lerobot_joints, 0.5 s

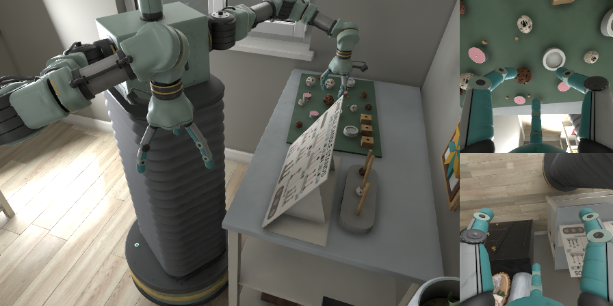R joints 105 37 -77 111 -120 133 119, 423 -156 371, 0 0 -100, 0 100 0, 142, tips 0 -82 147, 71 41 147, -71 41 147. L joints 88 110 -107 81 -110 84 -80, 159 727 109, 0 0 -100, 90 -44 0, 73, tips 0 45 147, 38 -22 147, -39 -23 147. Torso joints 396. Base. Camera 965 -391 857, -63 44 -65, 58 82 0
{"right_j1.pos": 104.9, "right_j2.pos": 36.9, "right_j3.pos": -77.5, "right_j4.pos": 111.0, "right_j5.pos": -119.6, "right_j6.pos": 133.0, "right_j7.pos": 119.0, "right_grip.pos": 100, "right_thumb_x.pos": 0.0, "right_thumb_y.pos": -81.8, "right_thumb_z.pos": 146.7, "right_index_x.pos": 70.7, "right_index_y.pos": 40.8, "right_index_z.pos": 146.7, "right_middle_x.pos": -70.7, "right_middle_y.pos": 40.8, "right_middle_z.pos": 146.7, "left_j1.pos": 87.6, "left_j2.pos": 110.2, "left_j3.pos": -107.0, "left_j4.pos": 81.4, "left_j5.pos": -110.3, "left_j6.pos": 84.1, "left_j7.pos": -80.0, "left_grip.pos": 52, "left_thumb_x.pos": 0.0, "left_thumb_y.pos": 44.7, "left_thumb_z.pos": 146.7, "left_index_x.pos": 38.3, "left_index_y.pos": -22.2, "left_index_z.pos": 146.8, "left_middle_x.pos": -38.9, "left_middle_y.pos": -22.8, "left_middle_z.pos": 146.6, "t1.pos": 395.8, "forward.pos": 0.0, "left.pos": 0.0, "turn_left.pos": 0.0}

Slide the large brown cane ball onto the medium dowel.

{"right_j1.pos": 105.0, "right_j2.pos": 36.9, "right_j3.pos": -77.5, "right_j4.pos": 110.8, "right_j5.pos": -119.6, "right_j6.pos": 133.1, "right_j7.pos": 118.8, "right_grip.pos": 100, "right_thumb_x.pos": 0.0, "right_thumb_y.pos": -81.8, "right_thumb_z.pos": 146.7, "right_index_x.pos": 70.7, "right_index_y.pos": 40.8, "right_index_z.pos": 146.8, "right_middle_x.pos": -70.7, "right_middle_y.pos": 40.8, "right_middle_z.pos": 146.8, "left_j1.pos": 90.6, "left_j2.pos": 111.7, "left_j3.pos": -115.9, "left_j4.pos": 76.3, "left_j5.pos": -105.5, "left_j6.pos": 76.8, "left_j7.pos": -84.4, "left_grip.pos": 52, "left_thumb_x.pos": 0.0, "left_thumb_y.pos": 44.6, "left_thumb_z.pos": 146.7, "left_index_x.pos": 38.6, "left_index_y.pos": -22.3, "left_index_z.pos": 146.8, "left_middle_x.pos": -39.1, "left_middle_y.pos": -23.0, "left_middle_z.pos": 146.6, "t1.pos": 394.9, "forward.pos": -0.1, "left.pos": -0.1, "turn_left.pos": 0.0}
